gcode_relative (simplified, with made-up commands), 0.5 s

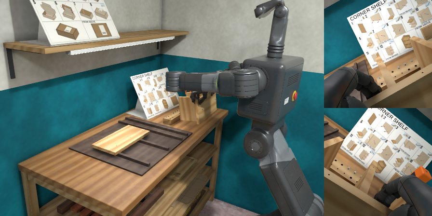R 454 -298 185, 11 9 -99, 98 17 13, 9, tips 15 38 121, 23 63 124, 6 62 124, -10 43 56, -22 42 51. L 420 -108 181, 16 -19 -97, -98 -17 -13, 10, tips 16 -36 122, 23 -62 123, 7 -60 124, -10 -43 56, -22 -41 51. Base. Camera -409 1209 689, 60 -72 -34, -76 -65 3

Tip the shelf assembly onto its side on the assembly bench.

T1 G91 G1 X-3.0 Y0.3 Z-2.9 A0.7 B-3.3 C0.1 S0.0
T2 G91 G1 X-1.2 Y-0.1 Z-3.3 A0.4 B-3.4 C-0.1 S0.2
